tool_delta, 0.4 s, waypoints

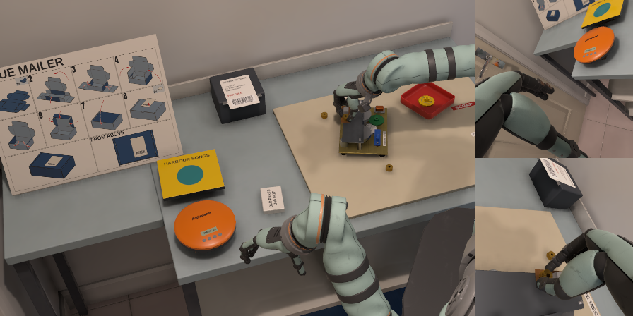R 167 1153 1250, -1 100 0, -70 -1 71, 4, tips 14 28 104, 14 51 105, 6 38 52. L -16 1028 740, 0 100 0, 92 0 -40, 81, tips 13 10 103, 18 -89 104, 3 -89 105. Base. Camera 1222, -6 71 70, 100 8 0

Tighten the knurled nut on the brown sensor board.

R498498501501499430504t500497500i500502500m500500500 L500500500500500500500 B500500500
